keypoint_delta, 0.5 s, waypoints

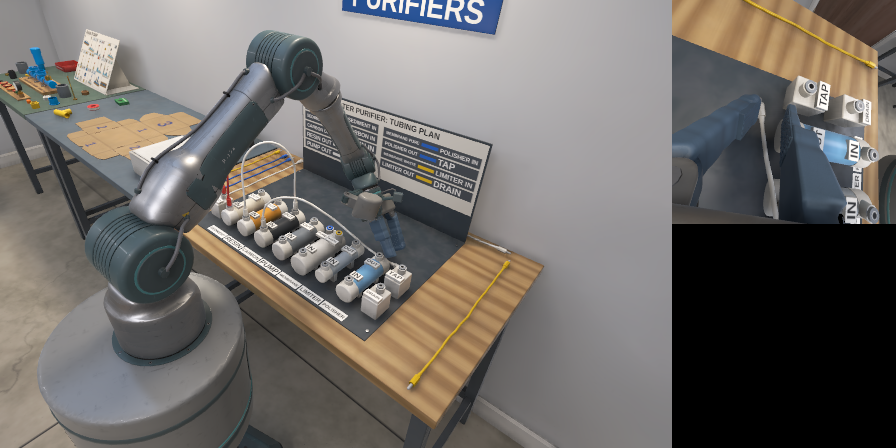R 168 657 818, 38 77 -51, -66 -15 -73, 30. Base. Camera 727, 2 57 82, 100 -4 0

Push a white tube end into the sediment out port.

R502502502500499499500499499 B500500500
